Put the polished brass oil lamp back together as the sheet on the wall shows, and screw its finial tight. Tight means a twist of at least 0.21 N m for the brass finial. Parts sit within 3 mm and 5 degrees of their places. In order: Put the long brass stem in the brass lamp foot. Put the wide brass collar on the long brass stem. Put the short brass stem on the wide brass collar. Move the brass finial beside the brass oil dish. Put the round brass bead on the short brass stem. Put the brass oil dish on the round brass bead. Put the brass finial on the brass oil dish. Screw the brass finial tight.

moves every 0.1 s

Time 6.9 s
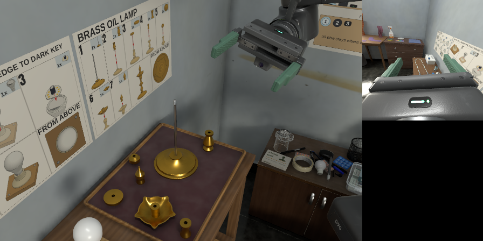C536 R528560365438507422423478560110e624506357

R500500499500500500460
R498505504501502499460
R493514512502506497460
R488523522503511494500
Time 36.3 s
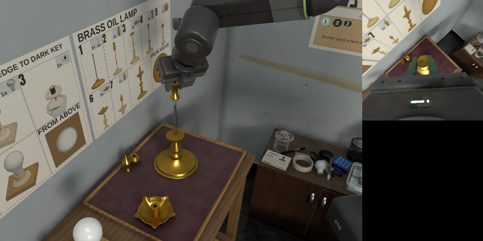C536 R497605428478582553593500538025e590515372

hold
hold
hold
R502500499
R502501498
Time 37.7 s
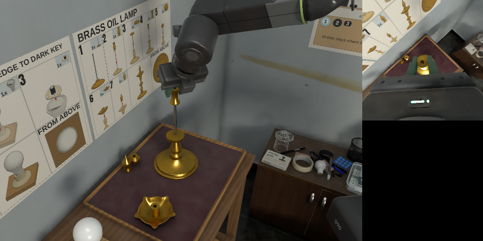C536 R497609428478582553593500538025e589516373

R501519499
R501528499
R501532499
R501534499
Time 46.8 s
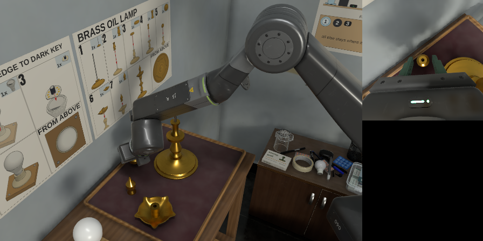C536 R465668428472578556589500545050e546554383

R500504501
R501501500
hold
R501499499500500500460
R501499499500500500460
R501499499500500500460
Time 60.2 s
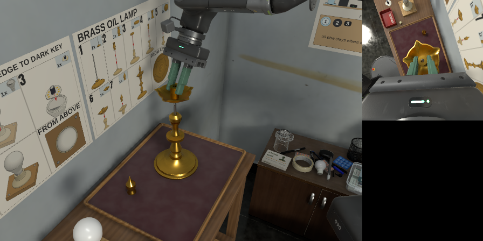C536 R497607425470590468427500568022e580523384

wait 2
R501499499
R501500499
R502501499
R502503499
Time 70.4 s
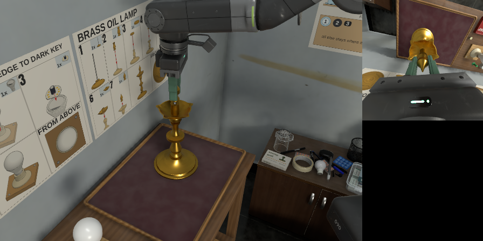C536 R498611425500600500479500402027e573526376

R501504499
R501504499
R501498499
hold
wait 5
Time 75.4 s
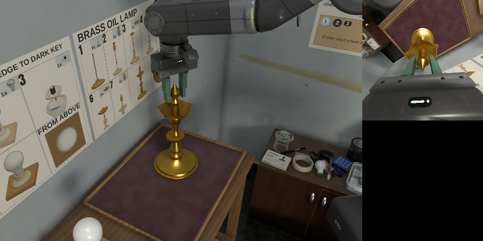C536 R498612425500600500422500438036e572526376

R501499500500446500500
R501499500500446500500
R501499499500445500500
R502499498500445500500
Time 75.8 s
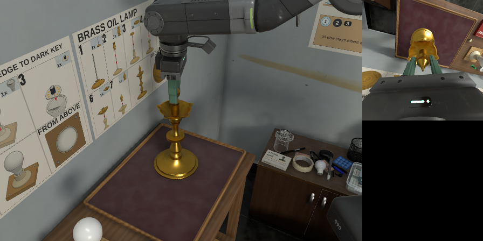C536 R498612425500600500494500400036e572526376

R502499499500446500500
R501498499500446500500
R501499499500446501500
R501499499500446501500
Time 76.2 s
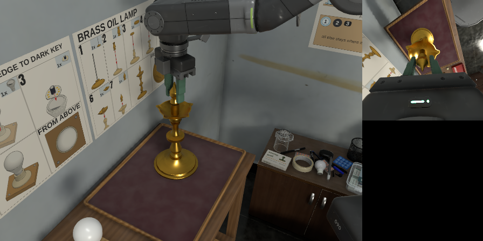C536 R498612425500600499569500428036e572526376

R501499499501446500500
R501499499501445500500
R501499499500445500500
R502498500500446500500
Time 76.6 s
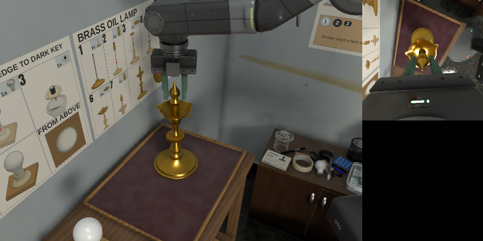C536 R498612425500600500600500503036e572526376

R501499499500446500500
R501499499500446500500
R501499499500446500500
R501499499500458500500
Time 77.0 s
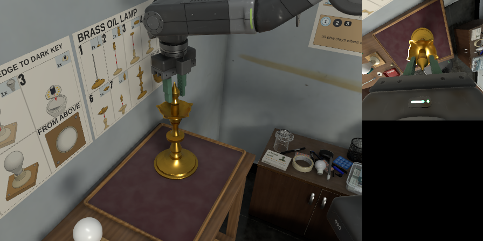C536 R498612425501600500568500574036e572526376

R501499499500480500500
hold
hold
R502499499500500501464
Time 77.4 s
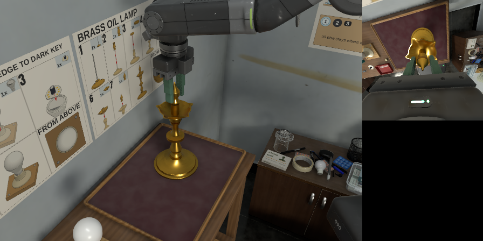C536 R498612425501600500560500580036e572526376

hold
hold
hold
hold
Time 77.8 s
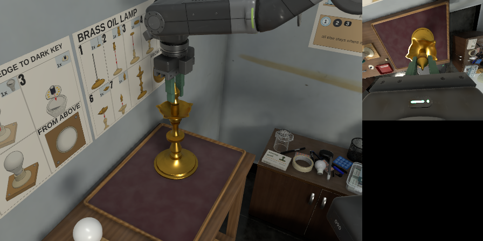C536 R498612425500600500560500580027e572526376

hold
R501499499500513500500
R501499499500535500500
R501499500500549500500
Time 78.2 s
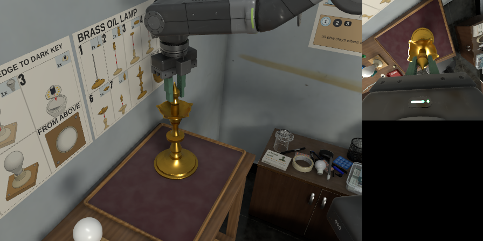C536 R498612425500600500583500555027e572526376

R501499500500553500500
R501499500500554500500
R501499500500555500500
R502499500500555500500
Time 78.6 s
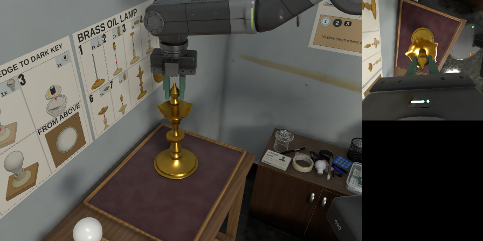C536 R498612425500600500597500476027e572526376

R502499500500554500500
R502499500500554500500
R503499500500555500500
R503499500500555500500
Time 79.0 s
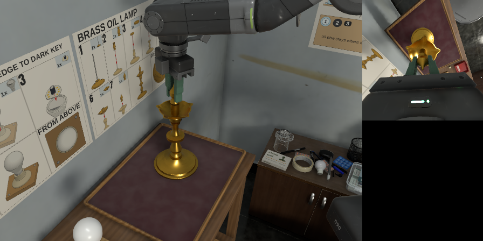C536 R498612425500600500556500417027e572526376

R503499499500554500500
R503499499500554500500
R503499499500555500500
R503499499500555500500
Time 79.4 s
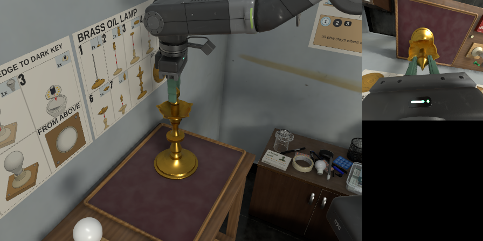C536 R498612426499600500467500406027e572526376

R503499498500554500500
R503499498500554500500
R503499498500554500500
R503499498500554500500
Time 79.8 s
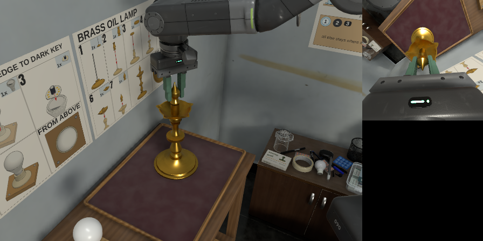C536 R498612426500600501413500451027e572526376

R503499498499555500500
R502499497499555500500
R502499497500554500500
R502499497500554500500
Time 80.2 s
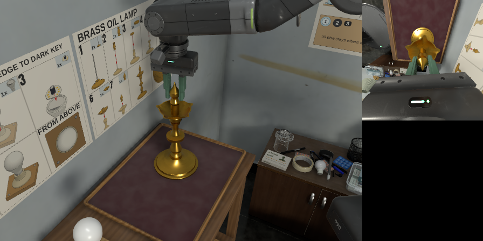C536 R498612426500600501409500542027e572526376

R501499497500554500500
R501499497500554500500
R501499498500554500500
R501499498500554500500
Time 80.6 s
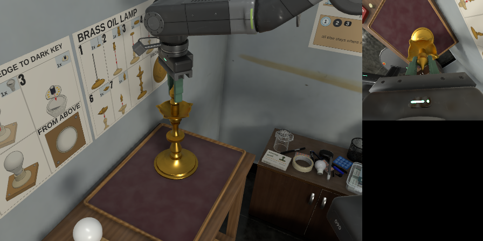C536 R498612426501600500469500595027e572526376

R501499498500555501500
R500499498500542500514
R500499498500520500509
hold
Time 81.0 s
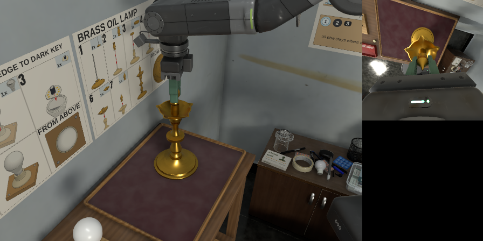C536 R498612425501600500518500598027e572526376

hold
hold
R502499500
hold
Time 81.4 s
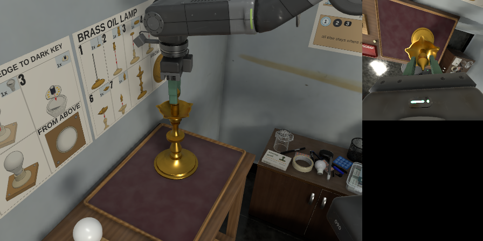C536 R498612425501600500518500598036e572526376

hold
hold
R501499499500477500500
R501499499500454500500
R501499499500446500500
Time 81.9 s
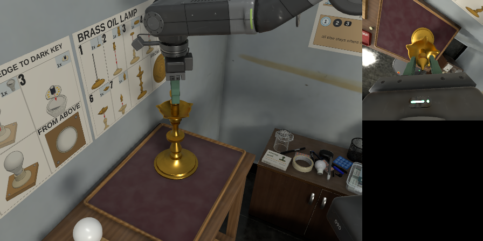C536 R498612425501600500483500599036e572526376

R501499499500446500500
R501499499500446500500
R501499499500446500500
R501499499500446500500
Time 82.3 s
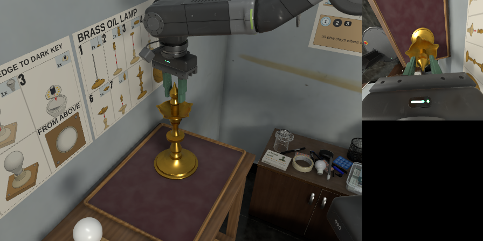C536 R498612425501600500416500555036e572526376

R501499499500445500500
R501499499500445500500
R501499499500446500500
R501499499499446500500
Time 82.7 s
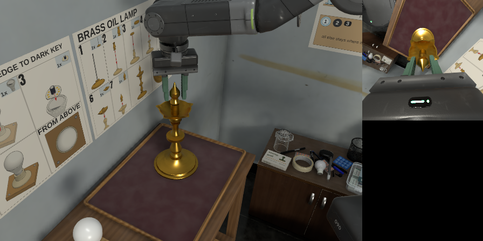C536 R498612425500600501403500475036e572526376

R501499499499446500500
R501499500500446500500
R501499499500446500500
R501499499500445500500
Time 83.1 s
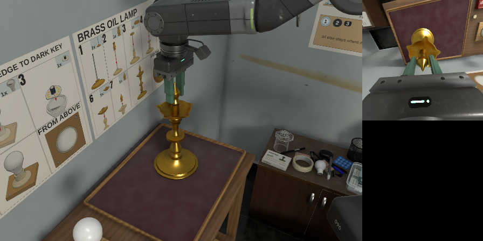C536 R498612425500600500453500412036e572526376

R501499499500445500500
R502499499500446500500
R502499499500446501500
R501499499500446501500
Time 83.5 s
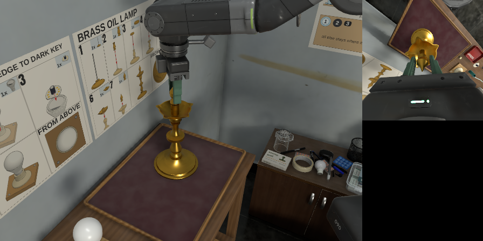C536 R498612425500600500534500406036e572526376

R501499499500446500500
R501499499500446500500
R501499499500446500500
R501499499501445500500
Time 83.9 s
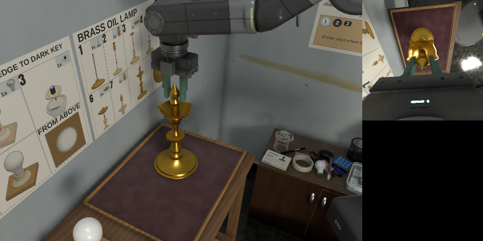C536 R498612425500600499592499461036e572526377

R501499499500445500500
R501498499500446500500
R501499500500446501500
R501499499500446501500
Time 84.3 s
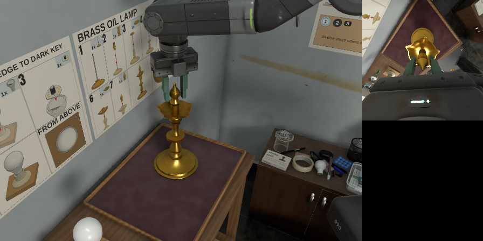C536 R498612425500600500590500543036e572526376

R502499499500450500500
R501499499500469500500
R501499499500489500500
hold
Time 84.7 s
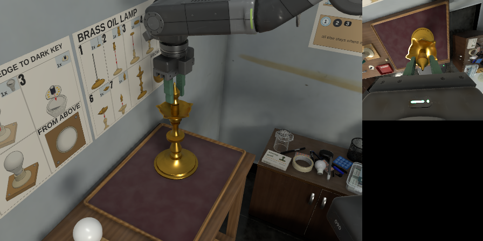C536 R498612425500600500560500580036e572526376

R501499499500500500464
hold
hold
hold
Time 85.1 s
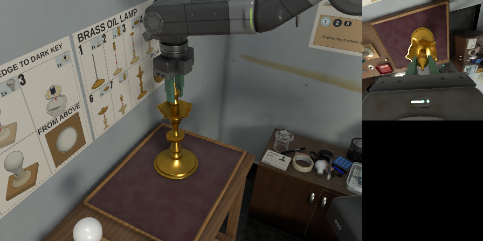C536 R498612425501600500560500580027e572526376

hold
hold
R501499499500504500500
R501499499500523500500
R501499499500544500500
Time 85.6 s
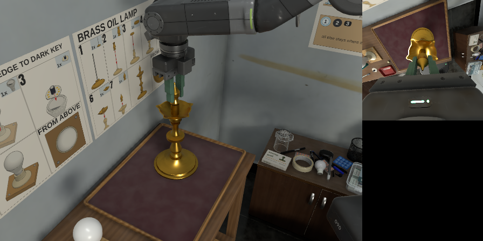C536 R498612425501600500565500576027e572526376

R501499499500553500500
R501499499500554500500
R502499499501554500500
R502499499501554500500
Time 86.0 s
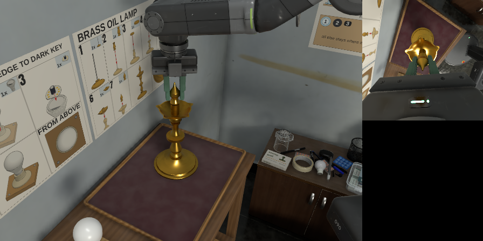C536 R498612425500600500600500496027e572526376

R502499499500554500500
R502499499500555500500
R502499499500555500500
R502499499500554500500
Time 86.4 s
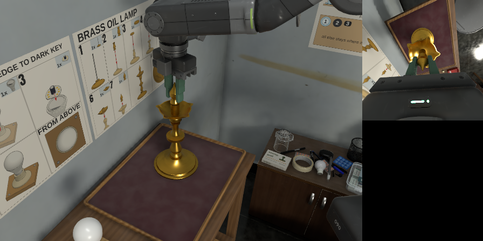C536 R498612425500600500564500423027e572526376

R502499499500554500500
R502499499500554500500
R502499499500555500500
R502499499500555500500
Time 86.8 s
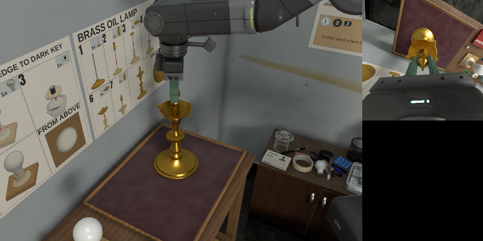C536 R498612425500600500498500400027e572526376

R502499499500554500500
R502499499500554500500
R502499498500554500500
R502499498500554500500
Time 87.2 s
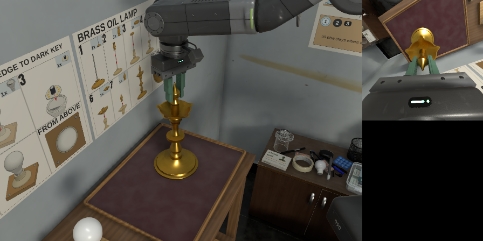C536 R498612426500600500418500443027e572526376

R502499498500555500500
R502499498500555500500
R502499498500554500500
R502499498500554500500
